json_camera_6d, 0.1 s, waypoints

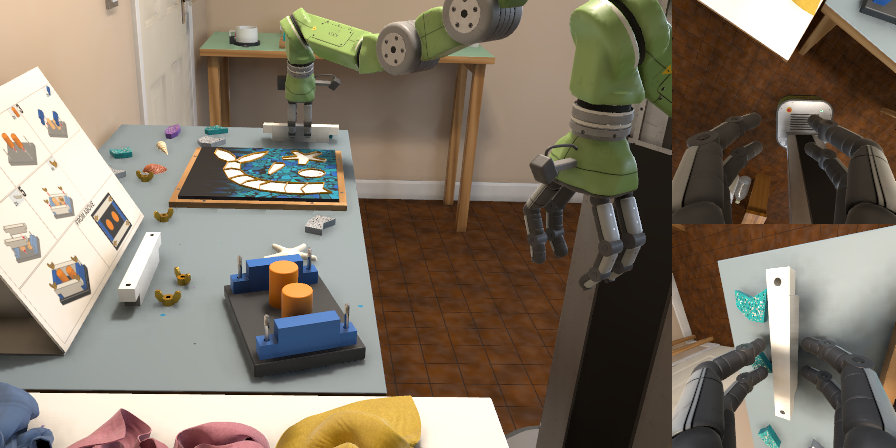R -86 -237 1671, -4 72 69, 0 69 -72, 39, tips 18 -28 147, 18 27 147, -18 27 146, -18 -28 146. L 268 42 778, -3 91 40, -53 -36 77, 51, tips 18 34 147, 18 -34 147, -18 -34 147, -18 34 147. Base. Camera 500, 3 -91 -40
{"right": {"position": [-0.086, -0.237, 1.671], "rotation": [0.999, 0.026, 0.024, -0.001, 0.691, -0.723], "gripper": 0.039, "thumb": [0.018, -0.028, 0.147], "index": [0.018, 0.027, 0.147], "middle": [-0.018, 0.027, 0.146], "ring": [-0.018, -0.028, 0.146]}, "left": {"position": [0.268, 0.042, 0.778], "rotation": [-0.849, 0.189, -0.494, -0.528, -0.359, 0.770], "gripper": 0.051, "thumb": [0.018, 0.034, 0.147], "index": [0.018, -0.034, 0.147], "middle": [-0.018, -0.034, 0.147], "ring": [-0.018, 0.034, 0.147]}, "base": [0.000, 0.000, 0.000]}

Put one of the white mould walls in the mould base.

{"right": {"position": [-0.086, -0.235, 1.671], "rotation": [0.999, 0.025, 0.025, 0.001, 0.689, -0.725], "gripper": 0.030, "thumb": [0.018, -0.021, 0.147], "index": [0.018, 0.021, 0.147], "middle": [-0.018, 0.022, 0.146], "ring": [-0.018, -0.023, 0.146]}, "left": {"position": [0.267, 0.042, 0.778], "rotation": [-0.849, 0.188, -0.494, -0.527, -0.360, 0.770], "gripper": 0.052, "thumb": [0.018, 0.034, 0.147], "index": [0.018, -0.034, 0.147], "middle": [-0.018, -0.034, 0.147], "ring": [-0.018, 0.034, 0.147]}, "base": [0.000, 0.000, 0.000]}
